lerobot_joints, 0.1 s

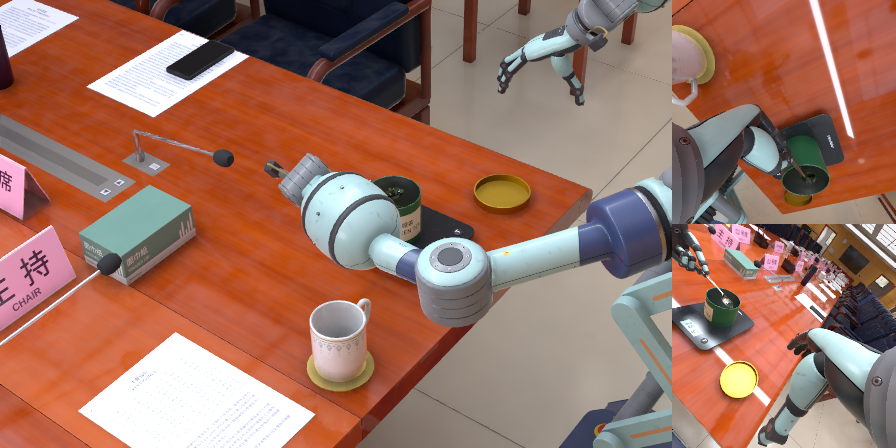R joints 101 40 -90 129 -115 81 -103, 465 -74 965, -1 0 -100, 97 26 -1, 96, tips 15 -21 117, 21 115 119, 4 116 120, -13 115 117. L joints 76 57 -76 76 115 -80 117, 590 290 880, 12 -93 -34, 18 -32 93, 0, tips 16 -41 123, 17 -52 125, 7 -45 63, -10 -44 56. Torso joints 314. Camera -331 1417 2041, 51 -59 -63, -78 -62 -5
{"right_j1.pos": 100.8, "right_j2.pos": 40.3, "right_j3.pos": -89.5, "right_j4.pos": 129.0, "right_j5.pos": -114.9, "right_j6.pos": 81.1, "right_j7.pos": -103.4, "right_grip.pos": 100, "right_thumb_x.pos": 15.3, "right_thumb_y.pos": -21.4, "right_thumb_z.pos": 117.4, "right_index_x.pos": 21.2, "right_index_y.pos": 115.1, "right_index_z.pos": 118.6, "right_middle_x.pos": 3.6, "right_middle_y.pos": 115.6, "right_middle_z.pos": 119.7, "right_ring_x.pos": -13.0, "right_ring_y.pos": 115.4, "right_ring_z.pos": 116.6, "left_j1.pos": 75.9, "left_j2.pos": 57.3, "left_j3.pos": -76.4, "left_j4.pos": 75.8, "left_j5.pos": 114.5, "left_j6.pos": -80.1, "left_j7.pos": 116.9, "left_grip.pos": 0, "left_thumb_x.pos": 16.3, "left_thumb_y.pos": -40.7, "left_thumb_z.pos": 123.4, "left_index_x.pos": 17.4, "left_index_y.pos": -52.5, "left_index_z.pos": 124.8, "left_middle_x.pos": 6.5, "left_middle_y.pos": -45.4, "left_middle_z.pos": 63.0, "left_ring_x.pos": -10.2, "left_ring_y.pos": -43.5, "left_ring_z.pos": 55.7, "t1.pos": 314.1}

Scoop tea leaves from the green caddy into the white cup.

{"right_j1.pos": 100.8, "right_j2.pos": 40.3, "right_j3.pos": -89.5, "right_j4.pos": 129.0, "right_j5.pos": -114.9, "right_j6.pos": 81.1, "right_j7.pos": -103.5, "right_grip.pos": 100, "right_thumb_x.pos": 15.0, "right_thumb_y.pos": -22.2, "right_thumb_z.pos": 117.5, "right_index_x.pos": 21.1, "right_index_y.pos": 115.5, "right_index_z.pos": 118.8, "right_middle_x.pos": 3.7, "right_middle_y.pos": 115.6, "right_middle_z.pos": 119.7, "right_ring_x.pos": -12.9, "right_ring_y.pos": 114.6, "right_ring_z.pos": 117.2, "left_j1.pos": 75.9, "left_j2.pos": 57.2, "left_j3.pos": -76.4, "left_j4.pos": 75.8, "left_j5.pos": 114.4, "left_j6.pos": -80.2, "left_j7.pos": 117.0, "left_grip.pos": 0, "left_thumb_x.pos": 19.3, "left_thumb_y.pos": -57.9, "left_thumb_z.pos": 116.2, "left_index_x.pos": 19.7, "left_index_y.pos": -34.5, "left_index_z.pos": 116.5, "left_middle_x.pos": 6.5, "left_middle_y.pos": -45.4, "left_middle_z.pos": 62.9, "left_ring_x.pos": -10.2, "left_ring_y.pos": -43.6, "left_ring_z.pos": 55.8, "t1.pos": 314.1}
